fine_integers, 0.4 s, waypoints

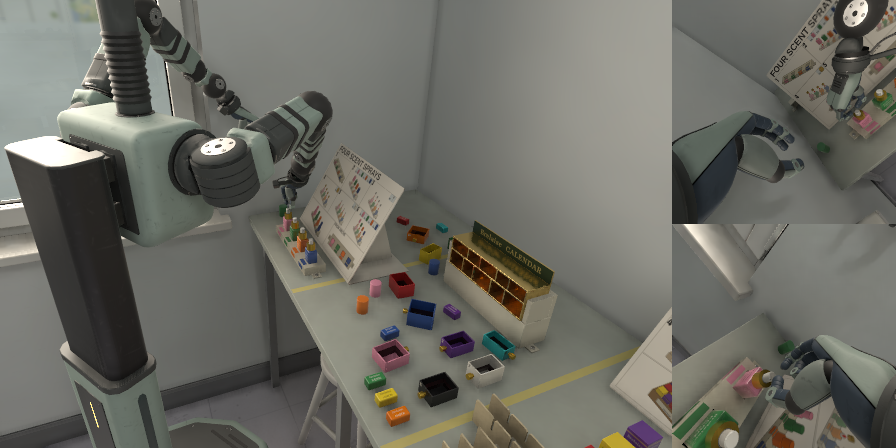R 561 68 103, 0 0 -100, 50 87 0, 5, tips 15 27 90, 15 52 91, 5 37 63, -8 34 55. L 556 211 287, -1 0 -100, -86 50 0, 22, tips 12 -22 105, 20 -57 106, 5 -57 105, -8 -33 56. Base. Camera -420 -781 708, 74 50 -46, 57 -82 2
56060,6825,10288,-8117,-30311,18,481,1479,2695,9022,1536,5192,9128,534,3679,6250,-821,3407,5533,55581,21058,28674,15640,-27160,21,2220,1240,-2178,10450,1984,-5659,10557,524,-5656,10546,-837,-3340,5566,0,0,0

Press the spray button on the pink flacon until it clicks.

56091,6819,10062,-8116,-30306,16,0,1486,3007,9018,1563,4556,9136,533,3686,6268,-820,3407,5544,55581,21076,28672,15644,-27168,-2,2209,1236,-2161,10452,1982,-5665,10555,518,-5706,10576,-840,-3340,5518,-1,20,-1
